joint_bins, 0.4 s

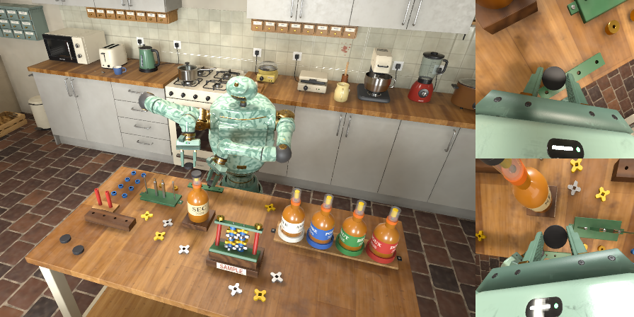R joints -15 122 47 128 124 -85 -95, 472 -271 242, 39 -1 -92, 0 -100 1, 44. L joints 97 -5 -92 103 -142 88 27, 394 -172 77, 22 -37 -90, -85 -53 1, 44. Torso joints 223. Base. Camera 1751 -79 1106, -84 3 -54, 2 100 2

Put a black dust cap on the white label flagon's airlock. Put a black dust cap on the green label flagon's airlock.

128 128 128 128 128 128 128 80 128 128 128 128 128 128 128 80 128 157 227 128
